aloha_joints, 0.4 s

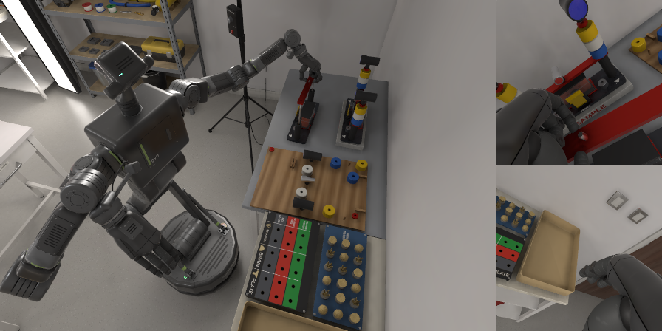R joints 98 64 -48 115 -95 109 -134, 381 -304 450, 0 -1 -100, 100 0 0, 96, tips 15 -12 123, 21 106 124, 4 106 125, -13 107 122, -28 104 102. L joints 6 67 45 69 64 -90 -24, 328 721 244, 3 -8 -100, -97 -22 -1, 13, tips 15 -28 107, 17 -66 109, 7 -45 63, -10 -43 56, -22 -42 51. Torso joints 382. Base. Camera 743 -402 1126, -36 50 -79, 84 54 -5
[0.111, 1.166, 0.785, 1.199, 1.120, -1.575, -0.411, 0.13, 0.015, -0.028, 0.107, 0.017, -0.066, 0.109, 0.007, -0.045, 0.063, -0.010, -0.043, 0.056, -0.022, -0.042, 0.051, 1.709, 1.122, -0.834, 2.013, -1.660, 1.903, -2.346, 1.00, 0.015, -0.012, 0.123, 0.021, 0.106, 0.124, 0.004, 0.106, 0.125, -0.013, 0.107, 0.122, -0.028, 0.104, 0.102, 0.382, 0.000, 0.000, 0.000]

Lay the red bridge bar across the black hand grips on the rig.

[0.099, 1.147, 0.796, 1.211, 1.106, -1.567, -0.409, 0.00, 0.018, -0.050, 0.094, 0.022, -0.043, 0.094, 0.007, -0.044, 0.063, -0.011, -0.043, 0.056, -0.021, -0.041, 0.052, 1.709, 1.122, -0.834, 2.014, -1.660, 1.903, -2.346, 1.00, 0.015, -0.012, 0.123, 0.021, 0.106, 0.124, 0.004, 0.106, 0.125, -0.013, 0.107, 0.122, -0.028, 0.104, 0.102, 0.382, 0.000, 0.000, 0.000]
